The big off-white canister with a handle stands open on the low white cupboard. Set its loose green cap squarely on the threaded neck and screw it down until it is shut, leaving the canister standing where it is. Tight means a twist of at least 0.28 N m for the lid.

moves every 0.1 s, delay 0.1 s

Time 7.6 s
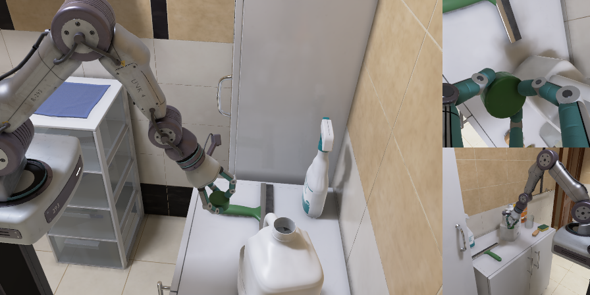C538 R503661410551586505551474418035t500469623i508505616m472516623e445566404

R505448486500503500500
R507450482500505500500
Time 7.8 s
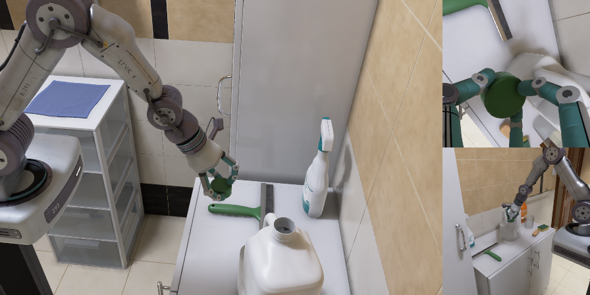C538 R504650408552586504550474417035t500469623i508505616m472516623e438560403

R510453476500506500500
R513457470500507500500
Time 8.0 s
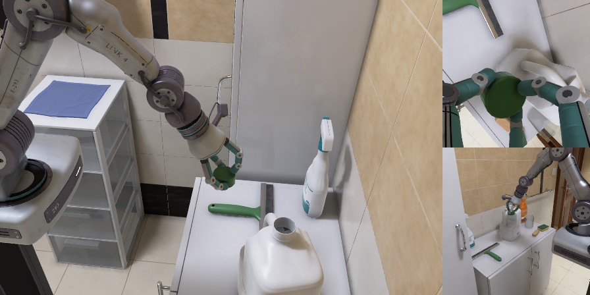C538 R506639404552586502546474415035t500469623i508505616m472516623e432556401

R516463464500509500500
R517470458500510500500
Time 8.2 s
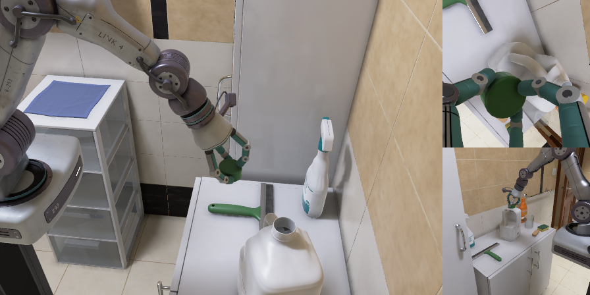C538 R509630398552586499541474413035t500469623i508505616m472516623e429555399

R519480454500510500500
R519488453500510500500
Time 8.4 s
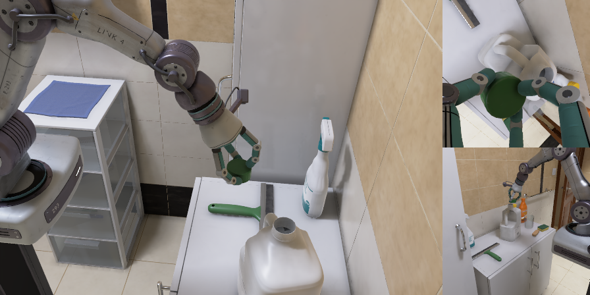C538 R513624389551586495535474410035t500469623i508505616m472516623e430555397

R516494458500508500500
R513498465500507499500t500518495i499500500m521487492
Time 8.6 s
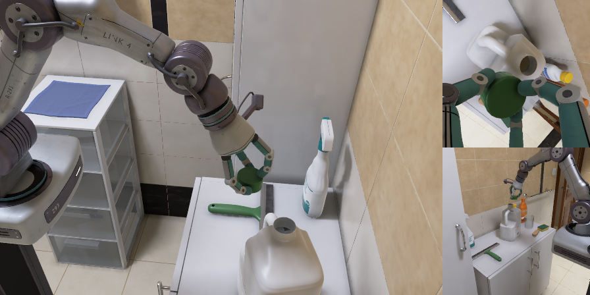C538 R517622380550586492528475408035t500469623i508505616m472516623e433557394

R508500475500505499500
R504501484
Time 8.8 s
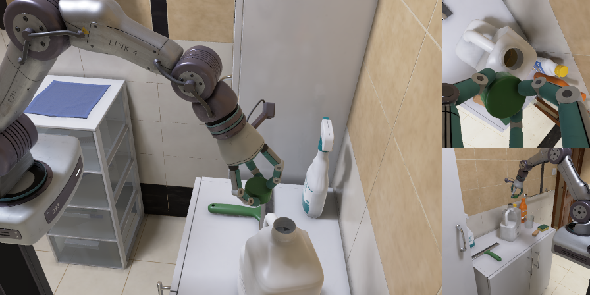C538 R520622374550586489524475406035t500469623i508505616m472516623e436559391

hold
Rt500516495m520487493
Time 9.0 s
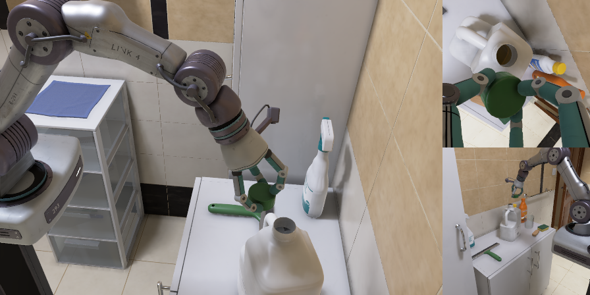C538 R521622371550586489523474406035t500469623i508505616m472516623e438561390

Ri501501500m519488493
R499500498500500500500t500515495m519488493
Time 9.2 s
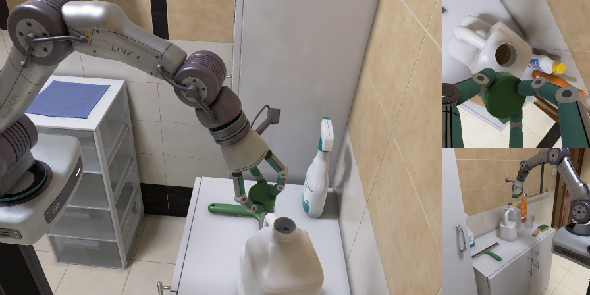C538 R521622371550586488523474406035t500469623i508505616m472516623e438561389

Rt500514496i503502502m519488494
R500500499m519488494
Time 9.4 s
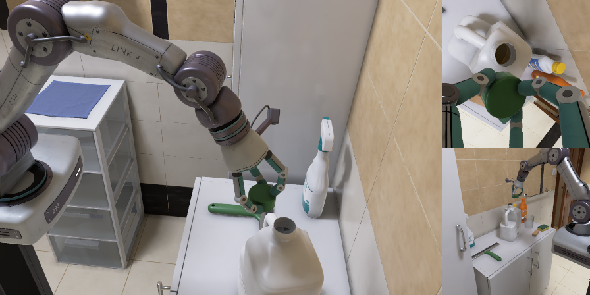C538 R521622371550586488523474406035t500469623i509505616m472516623e438561389

R503501499t500515495i501501501m519488493
R509503500
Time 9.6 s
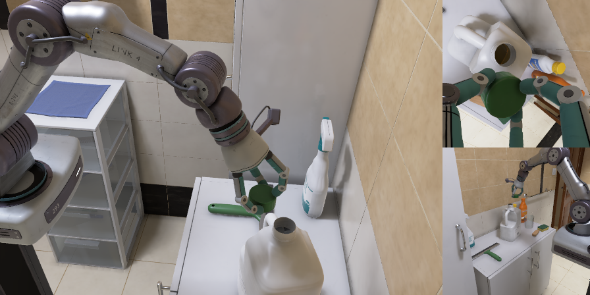C538 R521622371550586488523474406037t500469623i510506618m472516623e438561389

R517507500500499500500
R523512500
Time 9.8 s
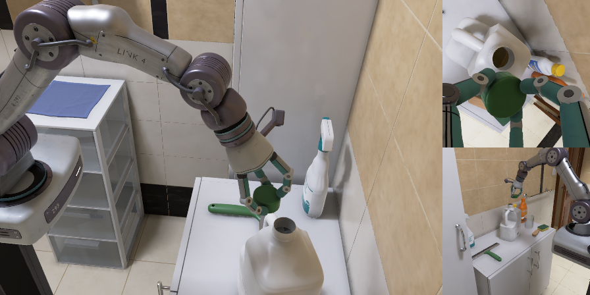C538 R524623371550586489523474406036t500469623i510506618m472516623e440562389

R521516500500499499500
R516519500500499499500
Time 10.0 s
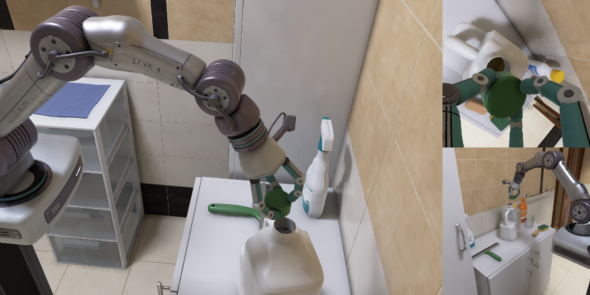C538 R529626371550586489524474406036t500469623i510506618m472516623e445566388

R508520499
R502519499
